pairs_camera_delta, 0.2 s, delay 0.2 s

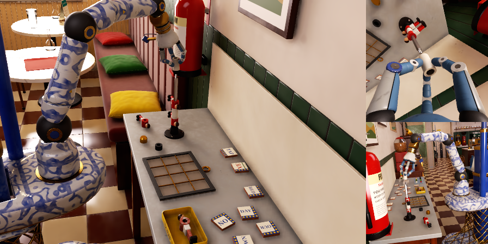R -31 -245 1546, 28 68 68, 68 -64 37, 22, tips 0 -18 146, 17 9 146, -17 9 146. Base. Camera 841, 4 -88 -46

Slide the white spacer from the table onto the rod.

position x=+2 y=+7 z=+4 rotation rx=-1.0 ry=-1.0 rz=+1.7 grip=-15 thumb thumb_x=+0 thumb_y=+8 thumb_z=-4 index index_x=-13 index_y=-5 index_z=-6 middle middle_x=+13 middle_y=-6 middle_z=-6 | base forward=+0 left=+0 turn_left=+0.0
